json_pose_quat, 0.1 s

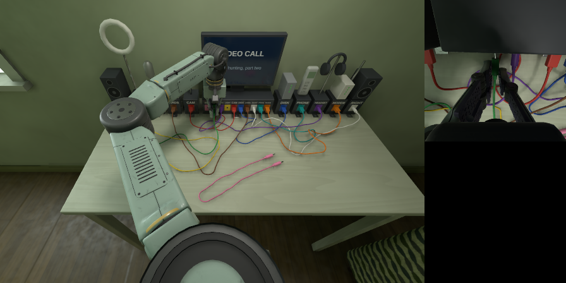R 844 -8 53, 4 0 -100, 2 -100 0, 10. Base. Head 0 50. Camera 233 0 572, 65 0 -76, 0 -100 0
{"arm": {"position": [0.844, -0.008, 0.053], "rotation": [0.000, -1.000, -0.011, -0.020], "gripper": 0.010}, "base": [0.000, 0.000, 0.000], "head": [0.002, 0.868]}

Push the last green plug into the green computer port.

{"arm": {"position": [0.850, -0.008, 0.053], "rotation": [0.003, -1.000, -0.011, -0.022], "gripper": 0.001}}
